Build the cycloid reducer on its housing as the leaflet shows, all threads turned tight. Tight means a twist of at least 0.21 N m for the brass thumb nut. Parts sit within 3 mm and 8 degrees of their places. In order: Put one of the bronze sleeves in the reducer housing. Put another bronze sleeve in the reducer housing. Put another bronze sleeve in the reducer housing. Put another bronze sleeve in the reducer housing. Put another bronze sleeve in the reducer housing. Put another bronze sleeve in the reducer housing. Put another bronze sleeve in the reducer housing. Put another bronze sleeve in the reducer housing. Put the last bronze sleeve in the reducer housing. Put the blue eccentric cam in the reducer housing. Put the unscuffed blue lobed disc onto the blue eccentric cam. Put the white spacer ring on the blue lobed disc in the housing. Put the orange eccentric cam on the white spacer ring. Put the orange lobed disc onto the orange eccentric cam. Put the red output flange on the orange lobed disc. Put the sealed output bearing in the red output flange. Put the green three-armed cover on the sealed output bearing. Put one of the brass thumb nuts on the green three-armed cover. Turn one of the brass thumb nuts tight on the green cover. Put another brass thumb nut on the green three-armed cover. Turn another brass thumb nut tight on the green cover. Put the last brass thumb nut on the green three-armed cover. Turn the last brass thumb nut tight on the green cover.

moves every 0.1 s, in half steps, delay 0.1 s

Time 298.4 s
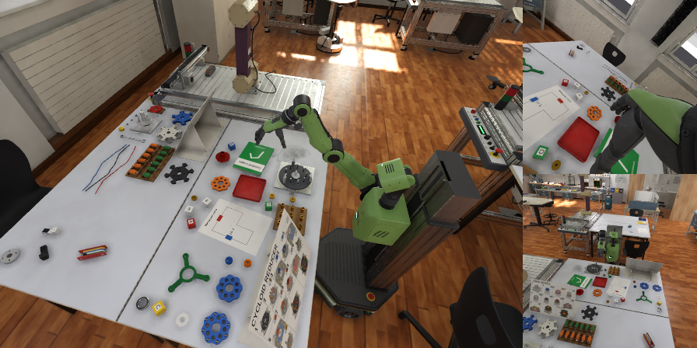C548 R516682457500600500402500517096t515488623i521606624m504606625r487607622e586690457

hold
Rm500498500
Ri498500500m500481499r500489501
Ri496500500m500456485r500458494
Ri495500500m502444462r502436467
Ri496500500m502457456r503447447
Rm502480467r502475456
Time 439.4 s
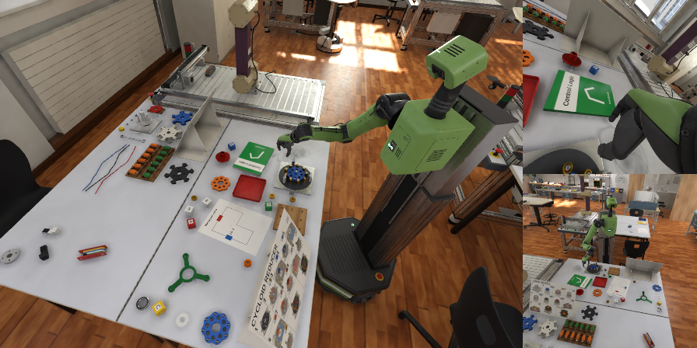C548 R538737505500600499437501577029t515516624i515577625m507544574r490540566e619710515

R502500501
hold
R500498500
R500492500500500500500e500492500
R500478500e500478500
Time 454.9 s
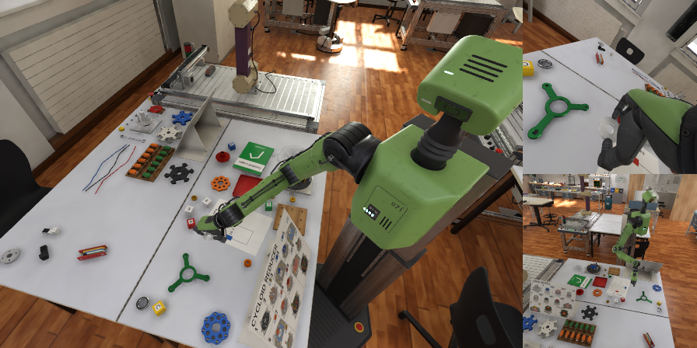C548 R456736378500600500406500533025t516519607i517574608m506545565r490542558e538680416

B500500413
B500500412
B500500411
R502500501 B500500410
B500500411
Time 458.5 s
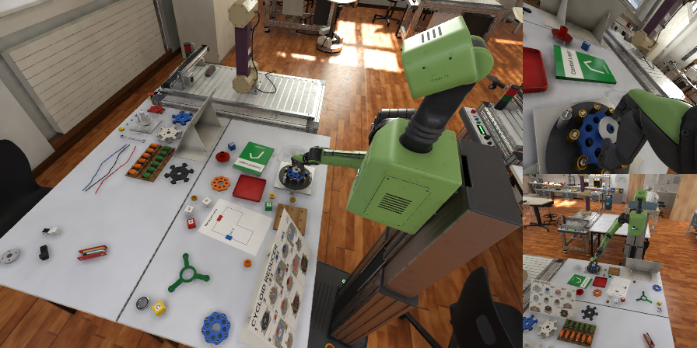C548 R556750483500600500460500592025t516519607i516574608m506545565r490542558e631679433

R503506499503486502500
R504514498503488502500
R503518499502492501500
R498522499500494500500
R498522499500494500500
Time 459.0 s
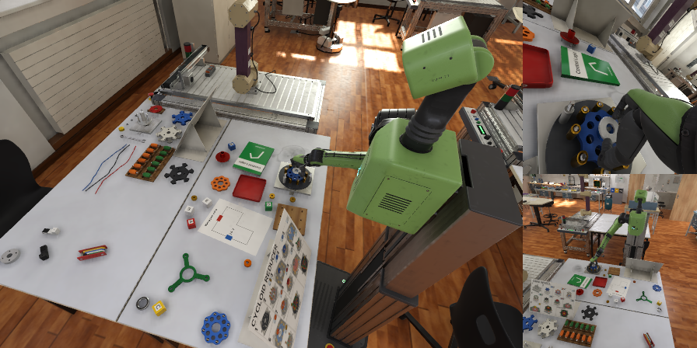C548 R556753483499600502453498588025t517519607i516574608m506545565r490542558e633679433

R498520499
R500518500500496500500
R500512500
hold
hold
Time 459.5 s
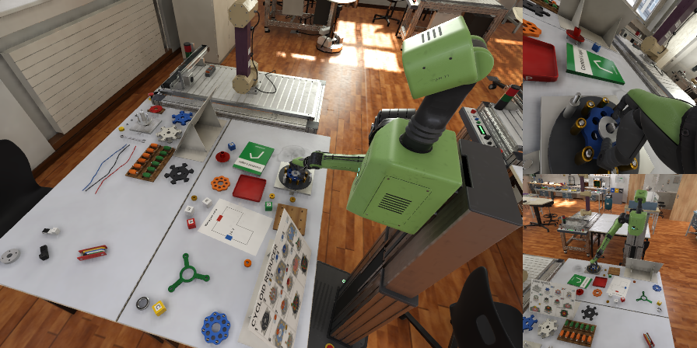C548 R556757483499600502450498586025t517519607i516574608m506545565r490542558e631681431

R503500502
R503500502500502500500
R503500502497510498500
R502500501494518498500
R501500498494516498500
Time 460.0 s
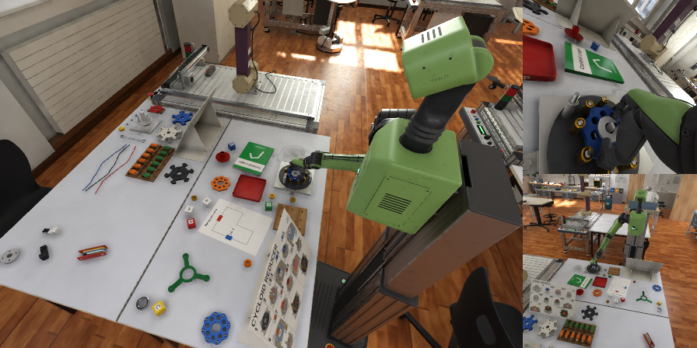C548 R556757483500600501452499588025t518519607i516574608m506545565r490542558e630681431

hold
hold
R498500499
Rt499503499
Rt500501500i500499500
Rt500499500i500501500
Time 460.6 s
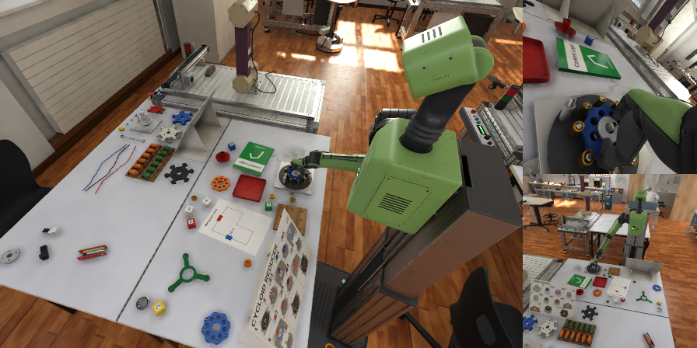C548 R557757483501600498459502591025t517519607i516574608m506545565r490542558e629681431

Rt500498500i500502500
Rt499496502i499504500
Ri499504501m500500502r500499502
Ri499504501
Rt500499500i499504501
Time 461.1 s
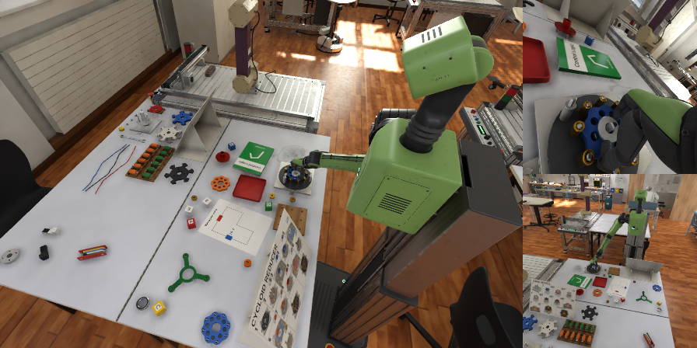C548 R557757483501600498459502591029t516516608i516576608m506545565r490542558e629681431

R499498502i499504501
R500486500500504500500i499505501
R498472499500506500500
R498464499500510500500m500499501
R500458500500512500500i500499500m500499504r500500503
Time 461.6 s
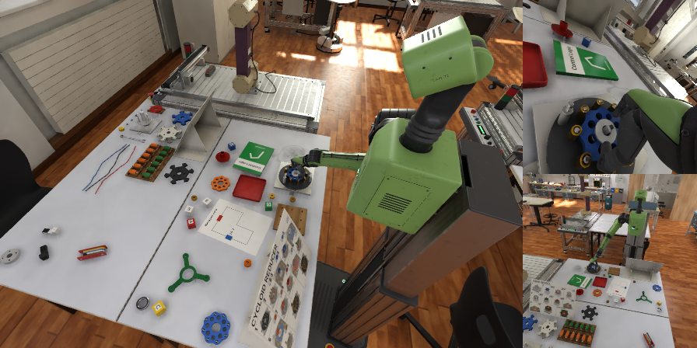C548 R556753483500600499461501592033t516515608i515581609m506545566r490541560e630681432

R501446498500516500500i500498500m500499505r500499505
R501436498503518499500m500500506r500499505
R500436500503520499500m500500504
R500446500502518501500r500500502
R498468499500512500500m500500501
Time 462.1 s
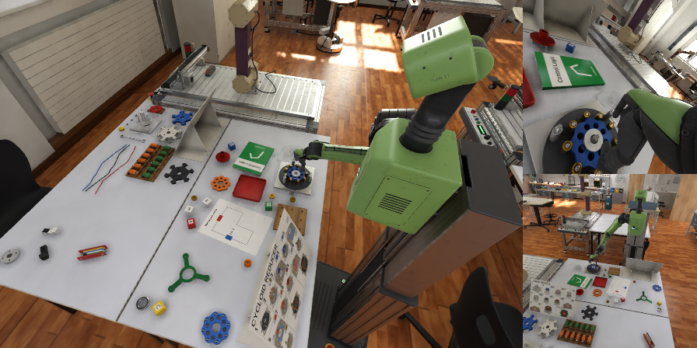C548 R557739483500600500476500597032t516515608i515580609m506544573r490540565e633677437

hold
hold
R500500500
hold
B497500507
B492500520
